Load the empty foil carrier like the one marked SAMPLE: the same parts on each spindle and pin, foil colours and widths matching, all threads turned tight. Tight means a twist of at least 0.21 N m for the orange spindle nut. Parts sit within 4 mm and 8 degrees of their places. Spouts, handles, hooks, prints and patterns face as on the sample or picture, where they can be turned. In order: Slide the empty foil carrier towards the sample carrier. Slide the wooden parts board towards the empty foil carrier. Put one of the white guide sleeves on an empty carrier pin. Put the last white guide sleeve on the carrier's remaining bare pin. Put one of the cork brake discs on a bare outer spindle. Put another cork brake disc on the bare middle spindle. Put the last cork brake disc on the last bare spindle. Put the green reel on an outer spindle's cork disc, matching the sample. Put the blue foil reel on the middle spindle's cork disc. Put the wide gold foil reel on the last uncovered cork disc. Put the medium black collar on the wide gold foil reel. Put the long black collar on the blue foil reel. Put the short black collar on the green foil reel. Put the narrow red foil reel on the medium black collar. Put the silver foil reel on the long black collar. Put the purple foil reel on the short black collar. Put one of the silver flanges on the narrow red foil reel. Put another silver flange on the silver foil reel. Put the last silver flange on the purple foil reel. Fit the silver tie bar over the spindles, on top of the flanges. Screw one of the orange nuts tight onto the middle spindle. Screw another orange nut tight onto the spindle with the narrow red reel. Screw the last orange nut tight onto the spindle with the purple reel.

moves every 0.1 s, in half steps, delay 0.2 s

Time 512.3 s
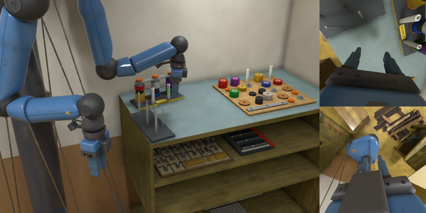C528 R450677475500600500466500406030e375628502 L517673617494599508518493598052e445636597

L556468501512554502500
L558470503511556504500
L558472503510556507500
L558474503510556509500
L556474501509556511500
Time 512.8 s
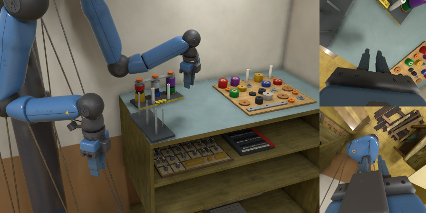C528 R449677475500600500466500406030e375628502 L533665618499598520565485574022e458633597

L556476501508556513500
L558478501508556515500
L558480501506556514500
L561480500507556513500
L561482500505556512500
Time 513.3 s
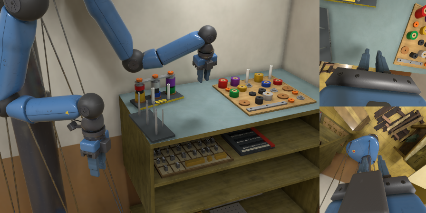C528 R449677475500600500466500406030e375628502 L549659618500596528595492529022e473627597

L561484500503556511500
L563486501502556507500
L565488499503558503500
L566492498504558499500
L568494496503556499500
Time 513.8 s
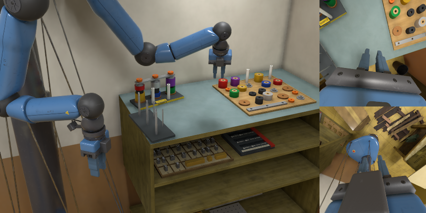C528 R449677475500600500466500406030e375628502 L566655618507595530597500476022e485620597

L570496497503556499500
L572498497503558497500
L576500497501558496500
L579498495501556496500
L580498493501552496500
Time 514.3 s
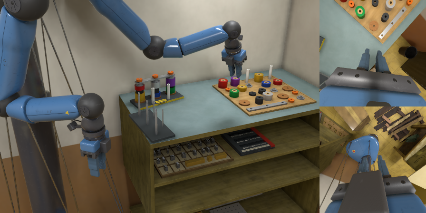C528 R449677475500600500466500406030e375628502 L586654617523594524571501429022e494613598

L575500494501546496500
L564498497501538496500
L547498498499526497500
L530498499499516497500
L513498498
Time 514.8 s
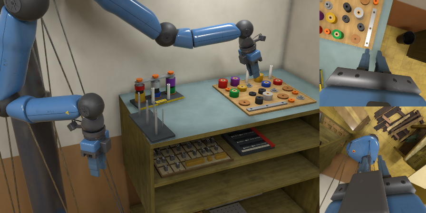C528 R449677475500600500466500406030e375628502 L605654616533593514538500408022e506600601

L503500499500502500500
hold
hold
hold
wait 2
L498498499
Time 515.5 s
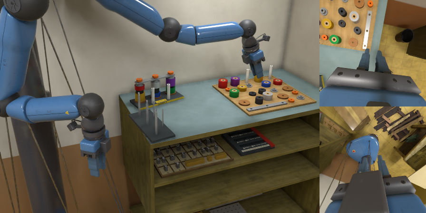C528 R449677475500600500466500406030e375628502 L606654616533593513535500406022e507598601

hold
L498500499
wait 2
R500502500 L500502500
R500512500e500512500 L500512500e500514500
R500526500e500528500 L500526500e500530500
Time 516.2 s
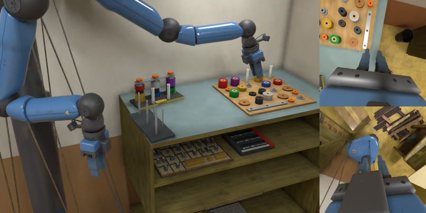C528 R449677475500600500466500406030e375628502 L606654616534593513535500406022e507598601

R500538500e500540500 L499538502e500540500
R500548500e500542500 L500546500e500542500
R500554500e497542501 L500554500e500542500
R500548500e500542500 L500548500e500542500
R500540500e500542500 L500538500e500542500
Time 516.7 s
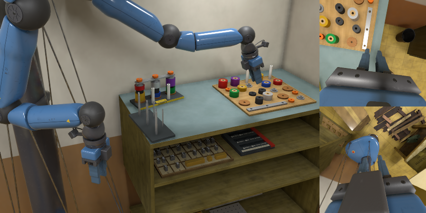C528 R449687475500600500466500406030e374638502 L606664616533593513535500406022e507608601

R500540500e500542500 L500540500e500542500
R498540499e500542500 L500542500e500542500
R500542500e500542500 L500542500e500544500
R500540500e500542500 L500540500e498544499
R500540500e500542500 L500540500e498544499
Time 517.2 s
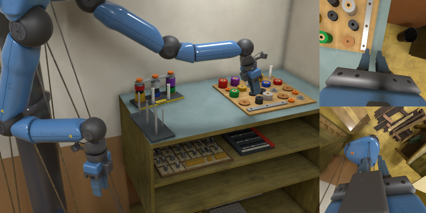C528 R449699475500600500466500406030e374650502 L606676616534593513535500406022e507619601

R500540500e500542500 L500540500e500542500
R500538500e500542500 L500536500e500542500
R500528500e500542500 L500526500e498542499
R500514500e500526500 L500514500e498526499
hold
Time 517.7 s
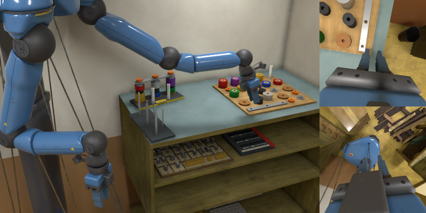C528 R449710475500600500466500406030e375661502 L606687616534593513535500406022e507631601

hold
hold
hold
L500504500
L499518497
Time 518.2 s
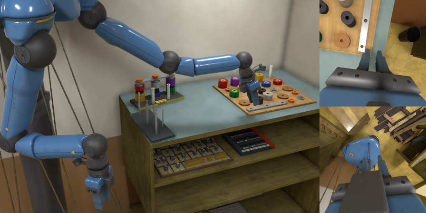C528 R449711475500600500466500406030e375662502 L606688616534593513535500406022e507632601

L499532497
L499546497
L500552500
L500542500
L500528500501500498500
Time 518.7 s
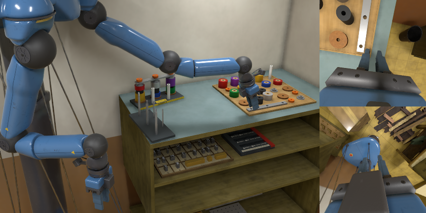C528 R449711475500600500466500406030e375662502 L606696615533593513535500406022e508631601

L500518500
L498510499
L497508495
L497510489499500502500
L495510482499500504500
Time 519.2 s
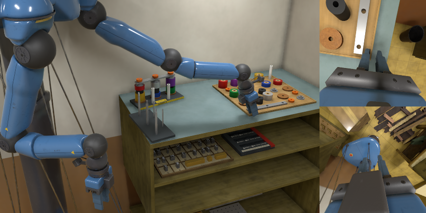C528 R449711475500600500466500406030e375662502 L606701615535593513535500406022e508630601

L491510474
L489510463496498505500
L488510452
L485510441496498507500
L482510436495498509500
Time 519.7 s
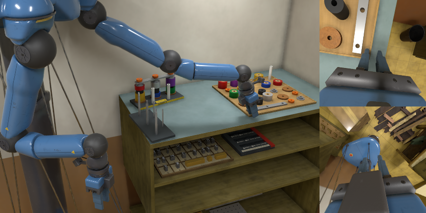C528 R449711475500600500466500406030e375662502 L605701611533594513536501407023e508631598

L482510429493498508500
L484510430496498507500
L484510432496498507500
L486510439496498507500
L488510446
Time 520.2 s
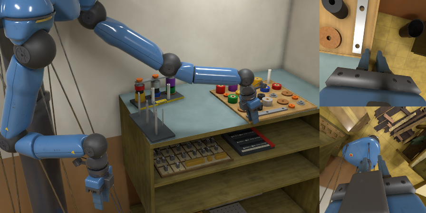C528 R449711475500600500466500406030e375662502 L602702595528595512538501407023e507632590

L488510452494498505500
L489510461494498505500
L489510467
L491510474497500503500
L493510481
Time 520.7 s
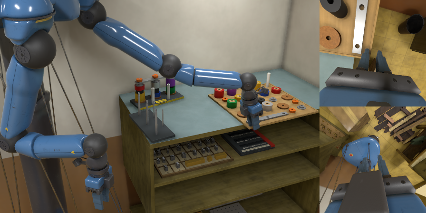C528 R449711475500600500466500406030e375662502 L600702584525596511539501408023e507631586

L496510486497500503500
L496508492
L497502497
L499498502
L499496502
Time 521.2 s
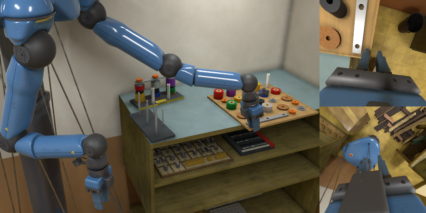C528 R449711475500600500466500406030e375662502 L600702582523597511539501408023e508630585

hold
hold
hold
hold
hold
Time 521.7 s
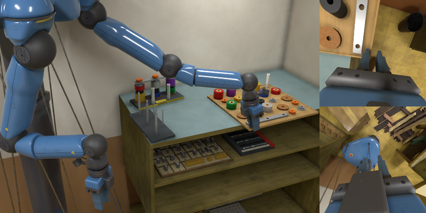C528 R449711475500600500466500406030e375662502 L599701582523597510539500408022e508630585

R500496500 L500496500
R498486499e500486500 L500486500e500486500
R498474499e500470500 L498474499e500470500
R500462500e500460500 L498460499e500460500
R500452500e500458500 L498452499e498460499
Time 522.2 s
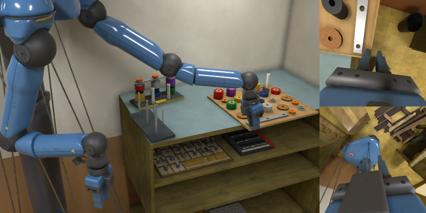C528 R449708475500600500466500406030e375659502 L600698582523597510539500408022e508627586

R500446500e500458500 L500446500e498462499
R500452500e500458500 L500452500e498460499
R500460500e500458500 L500460500e500458500
R500462500e500458500 L500460500e500458500
R500458500e500458500 L500456500e500460500
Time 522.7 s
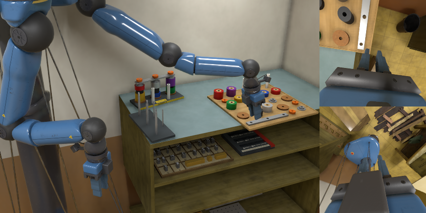C528 R449695475500600500466500406030e375648502 L599685582523597510539500408022e508616586

R500458500e500460500 L500458500e500460500
R500460500e500460500 L500462500e500460500
R497462501e498460499 L500462500e500460500
R499460502e498460499 L500460500e500462500
R500462500e500460500 L498462499e500462500
